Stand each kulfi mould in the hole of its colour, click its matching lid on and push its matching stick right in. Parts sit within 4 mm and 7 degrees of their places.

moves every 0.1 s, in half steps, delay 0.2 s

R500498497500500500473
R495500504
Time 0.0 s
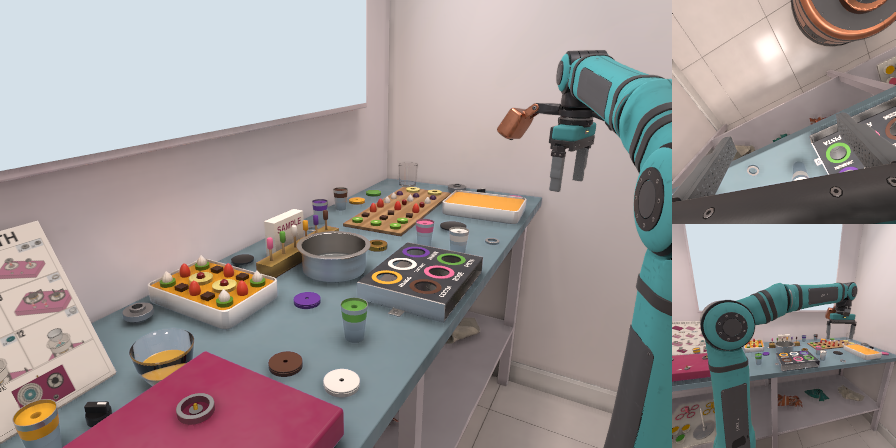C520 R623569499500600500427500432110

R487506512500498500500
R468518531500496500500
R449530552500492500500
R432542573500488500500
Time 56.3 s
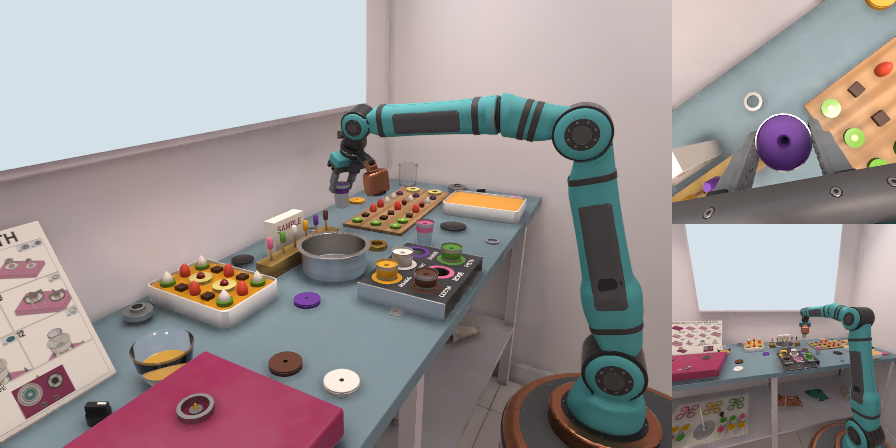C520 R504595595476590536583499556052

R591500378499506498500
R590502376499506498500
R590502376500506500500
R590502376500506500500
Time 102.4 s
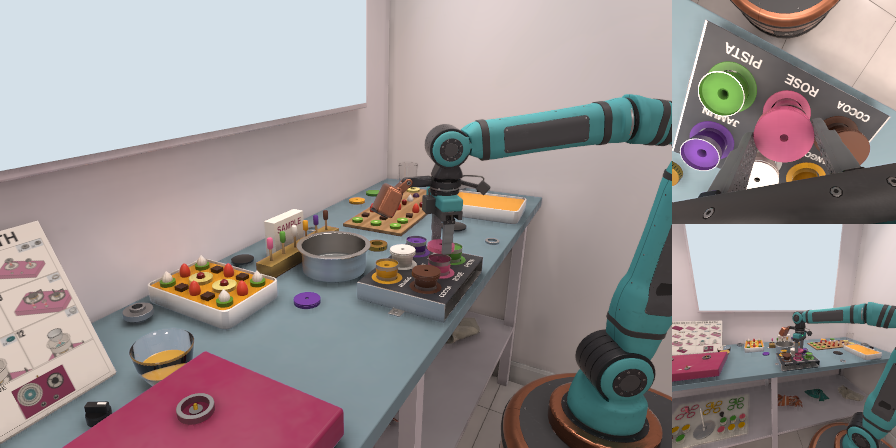C520 R557605500500600501513501401060

hold
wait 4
R504498502
hold
hold
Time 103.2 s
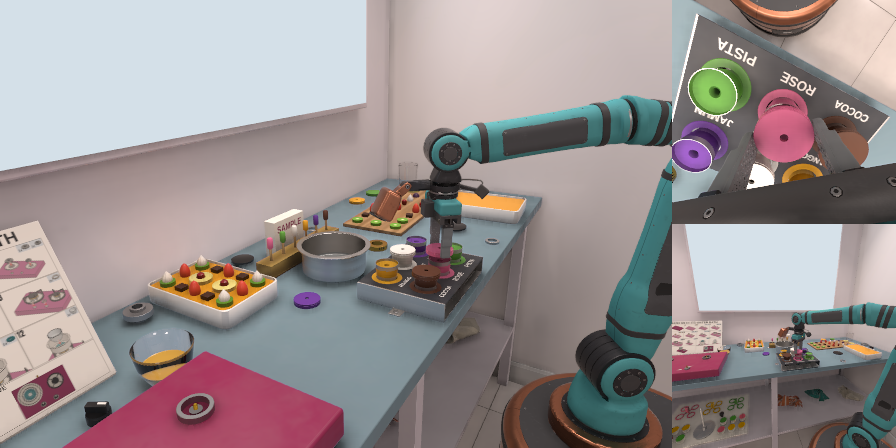C520 R556606500500600500513500401060

hold
hold
R503506500
R504514499
R504522499
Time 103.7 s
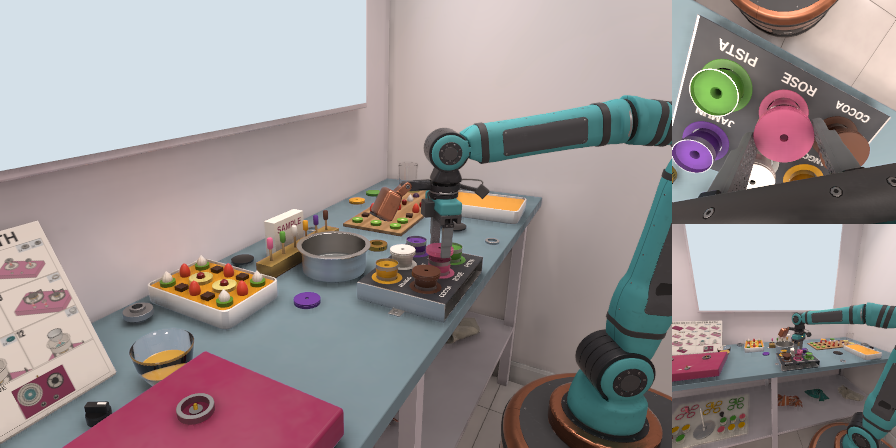C520 R557607500500600500513500401060

R503526500
R503530500
R503532500
R503530500
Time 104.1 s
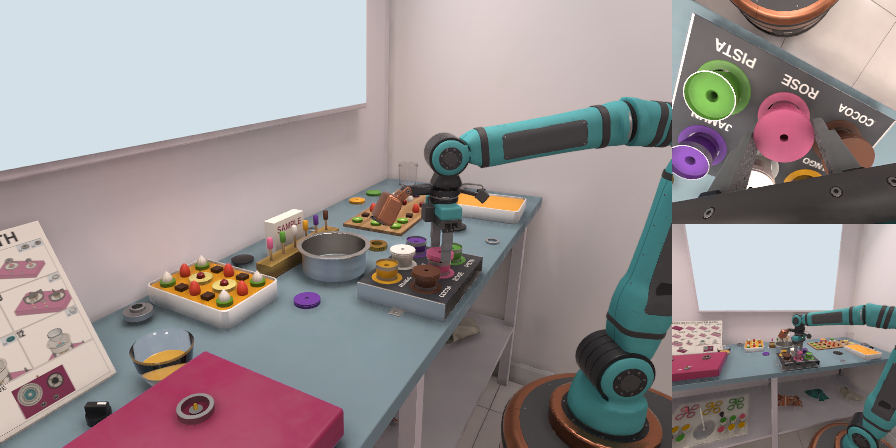C520 R557610500500600500513500401060

R502528499
R503530500
hold
hold
hold
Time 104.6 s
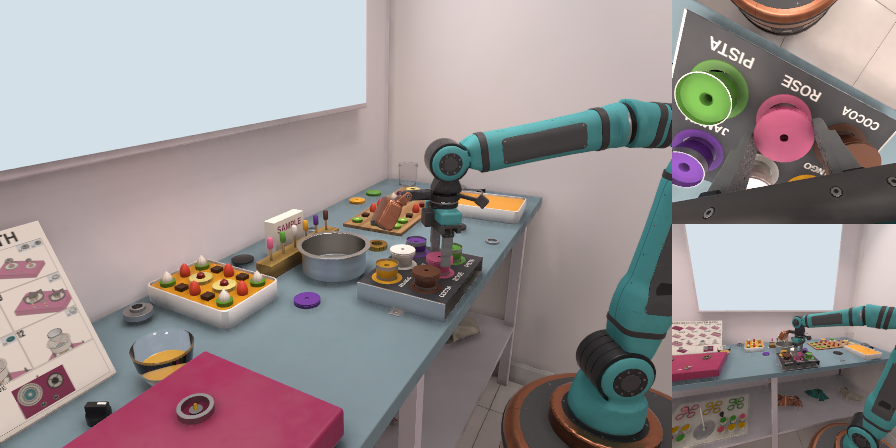C520 R557612500499600500513500401060

R503514500
R503502500500500497511
R503498500
hold
hold
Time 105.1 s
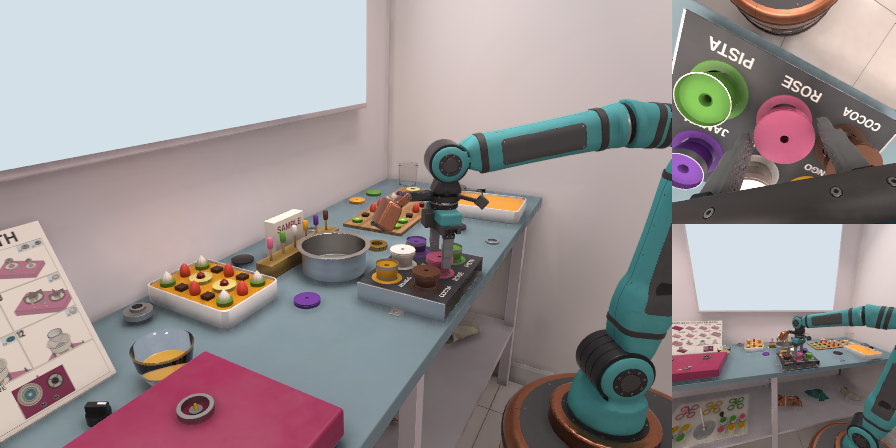C520 R557613501500600500513500401071

R503490498
R502482499
R501470502
R500460517
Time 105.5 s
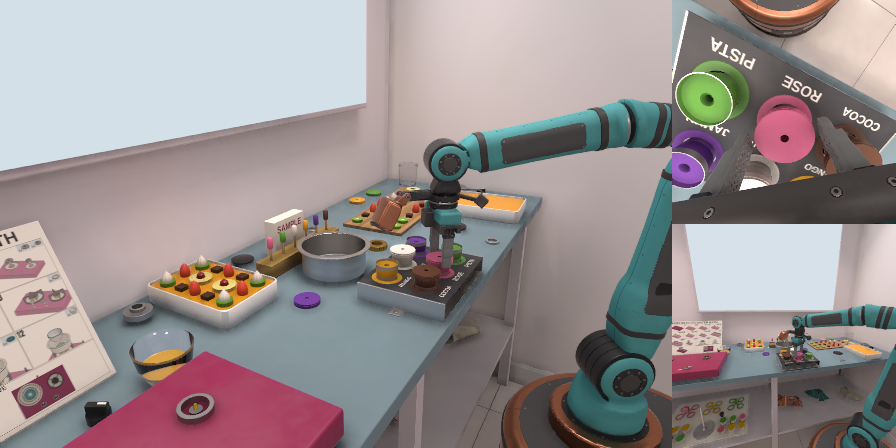C520 R557611500500600500513500401071

R497458537
R493460572500502503500
R490466604
R491472629500500500500
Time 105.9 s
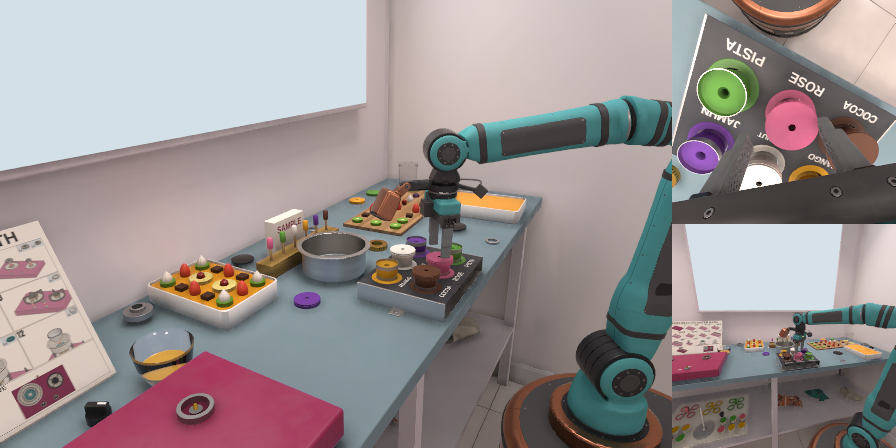C520 R556605506500600500513500401071

R491474643502496499500
R495478648502490496500
R497480651504484492519
R498484653504476489500
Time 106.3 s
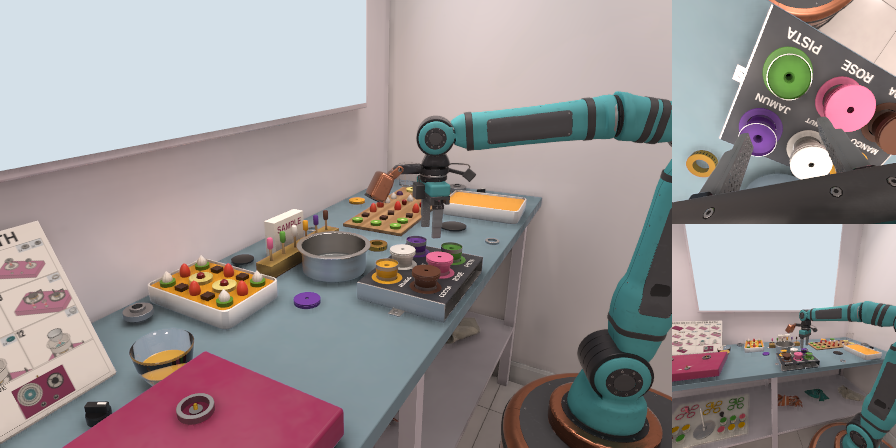C520 R555601527500600499514499401071

R497488654505468486500
R491494653505462486500
R484500653506458488500
R476506652506456491500
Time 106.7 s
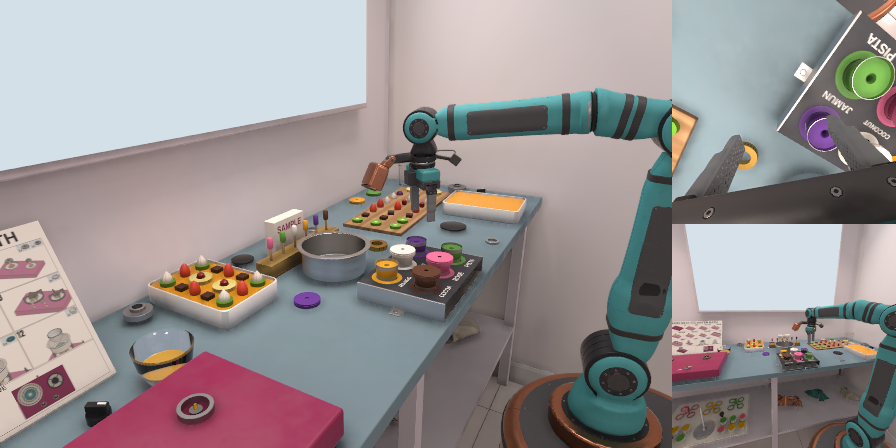C520 R554599555507600502532499405090

R470510651506454491500
R466512649507454492500
R463512649505452494500
R462514647506452495500
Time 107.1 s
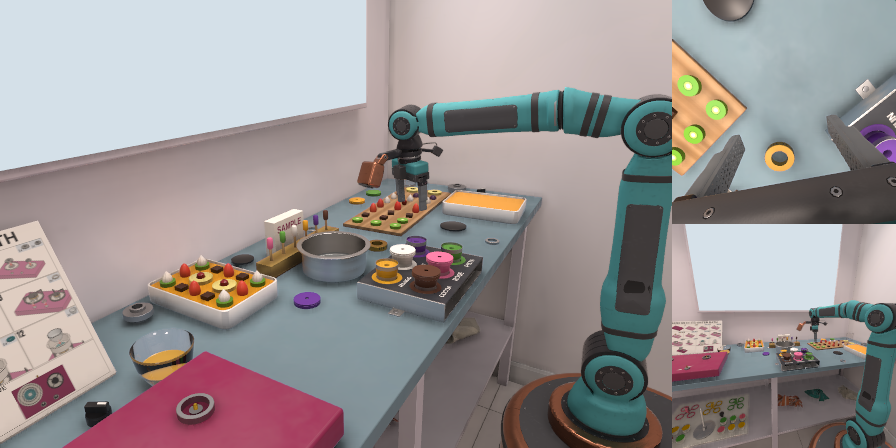C520 R549601579510599506555500416090

R460514649506452495500
R458516648506452495500
R458516648505452496500
R457518646505452496500
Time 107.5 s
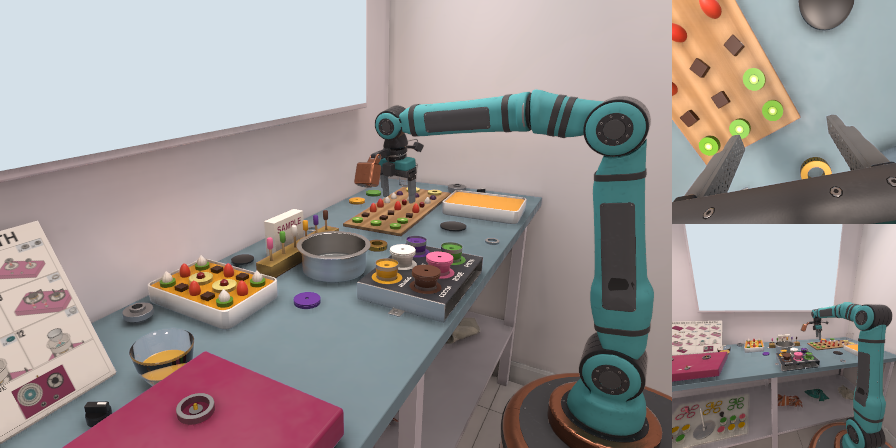C520 R543603600511599511573500432090

R455518645506452498500
R455518645506452498500
R454518643506452498500
R455518645504452499500
